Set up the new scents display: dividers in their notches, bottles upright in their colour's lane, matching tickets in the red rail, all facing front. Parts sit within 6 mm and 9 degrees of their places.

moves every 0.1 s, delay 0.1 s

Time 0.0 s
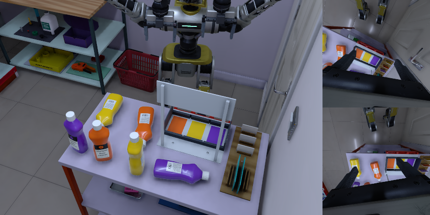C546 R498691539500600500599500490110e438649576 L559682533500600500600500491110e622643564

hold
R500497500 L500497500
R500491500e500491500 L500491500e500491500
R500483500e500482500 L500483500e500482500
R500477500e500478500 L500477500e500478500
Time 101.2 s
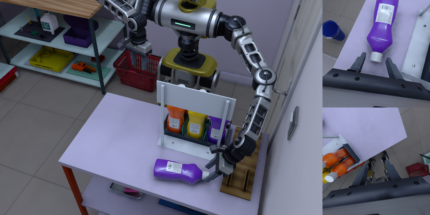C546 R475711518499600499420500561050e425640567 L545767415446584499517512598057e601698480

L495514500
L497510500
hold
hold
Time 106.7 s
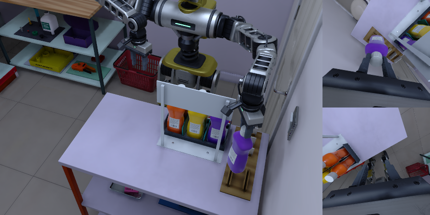C546 R475711518499600500420500560050e425640567 L572700415508600502487499599032e593660480

B456499517
B447499521
B445499522
L500497501 B448499520
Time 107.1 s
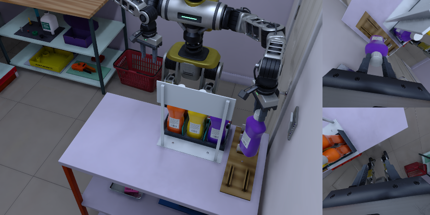C546 R487711533499600499417500556050e432640578 L589699436508600502481500598032e605660499

L499498500 B457499517
B471500512
B487500505
hold
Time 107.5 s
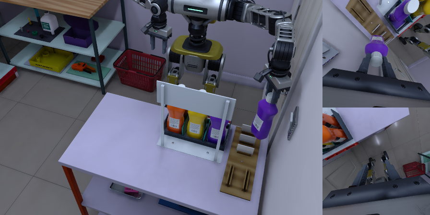C546 R496711547499600499415500552050e440640590 L603699455508600502477500597032e617660521

hold
hold
hold
hold
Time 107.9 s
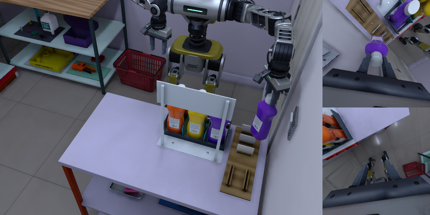C546 R496711546499600499415500552050e440640590 L602699454508600502477500597032e617660521

hold
L499490500
L499483502500499500500
L493476506498494500500
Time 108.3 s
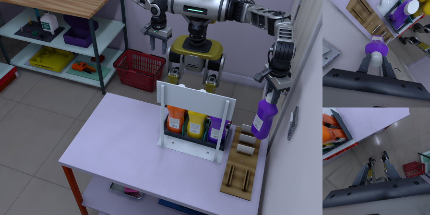C546 R496711546499600499415500552050e441640590 L602697454508600502477499597032e616659521

L487475510497489500500
L483482514497486501500
L481491517498484501500
L480497519498483501500
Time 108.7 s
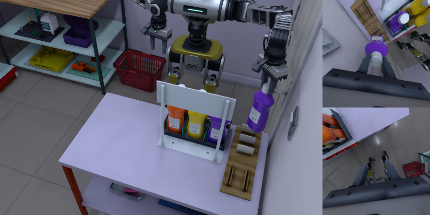C546 R496711547499600499415500552050e441640590 L596690459507600500460503592032e617655523

L479499522498483501500
L477500526500483501500
L475500528502482501500
L473500528503482500500
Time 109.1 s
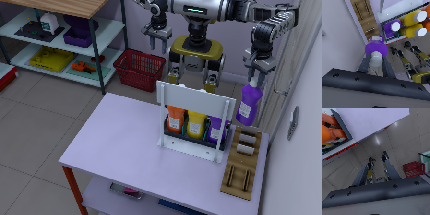C546 R496711547499600499415500552050e441640590 L586690469506600500438503578032e623654525

L472500525504483499500
L471501519503483500500
L471505513501483500500e488496497
L473514508500484500500e489500496
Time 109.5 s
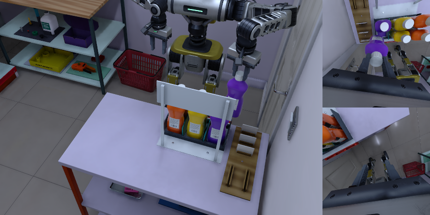C546 R496711547499600499415500552050e441640590 L572693479505600506418500557032e620653525

L477521505500486500500e491504495
L486522503500492500500e496506496
L495517501500497500500e500506498
L500509500e501504499
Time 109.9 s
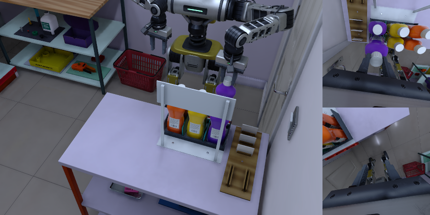C546 R496711546499600499415500552050e441640590 L566701480503600507411500545032e618655523

L501503501e501501500
hold
hold
hold
hold
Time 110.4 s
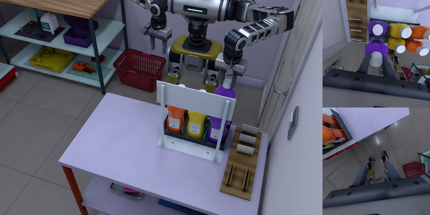C546 R496711547499600499415500552050e441640590 L566704480503600507411500545032e619656523

hold
L500496500
hold
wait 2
L499504501
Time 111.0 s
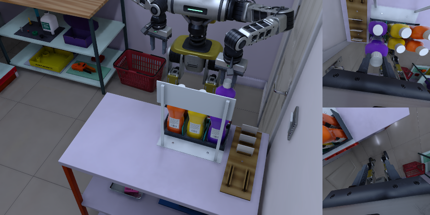C546 R496711547499600499415500552050e441640590 L566703480503600507411500545032e619656523

L499512500
L500521498
L499527497
L499528498
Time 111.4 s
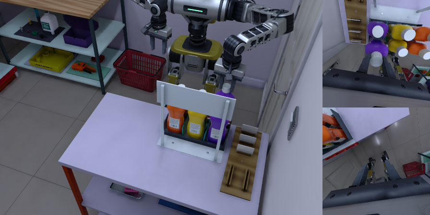C546 R496711547499600499415500552050e441640590 L566711479503600506411500545032e619658522

L499524498
L499518499
L500513500
L500508501
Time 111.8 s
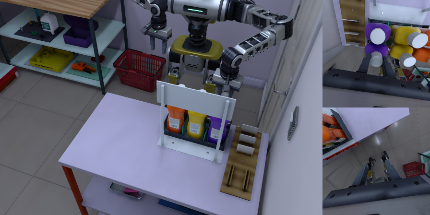C546 R496711547499600499415500552050e441640590 L565722478503600507411500545032e619663521

L500504501
hold
hold
L500501500500500500517
hold
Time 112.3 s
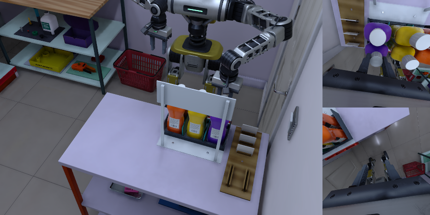C546 R496711547499600499415500552050e441640590 L565724478504600507411500545032e619665520

hold
hold
hold
L500500501
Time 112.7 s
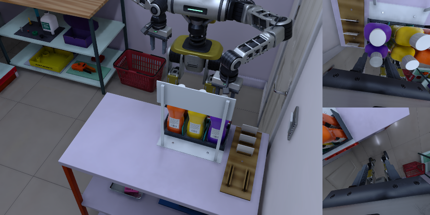C546 R496711547499600499415500552050e441640590 L565724478503600507411500545049e619665520

hold
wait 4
L500501499
hold
hold
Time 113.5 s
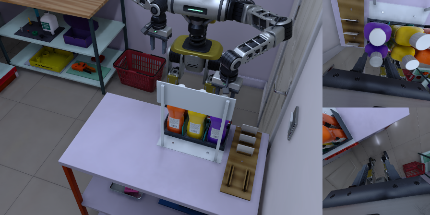C546 R496711547499600499415500552050e441640590 L565724478503600507411500545049e619665520

hold
L500492500
L500483500500500500478
L500473499500498500500
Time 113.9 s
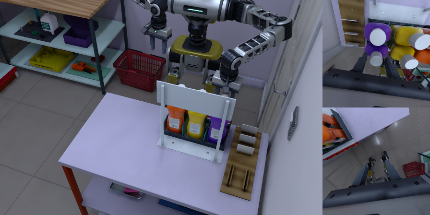C546 R496711547499600499415500552050e441640590 L565722478503600507411500545049e619664520

L501467497499495500500
L502471495498490500500
L503480494497485499500e498489503
L504491493497482499500e499492502
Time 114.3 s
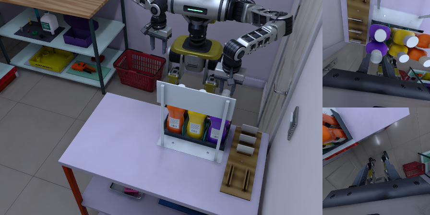C546 R496711547499600499415500552050e441640590 L566712477503600506406501535033e618660521

L506496492497482499500e501496502
L508501492496482498500e501498501
L509504491496482496500e499499500
L509506491496482495500e498500499
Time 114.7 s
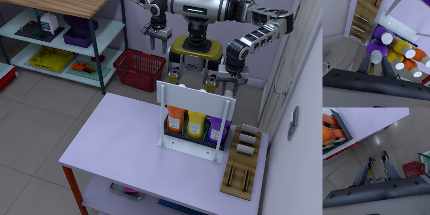C546 R496711547499600499415500552050e441640590 L568711473501600503400501505033e619659522

L510508491497481495500e498500499
L512509490497481495500e497500499
L512510489497482495500
L512511489497483495500
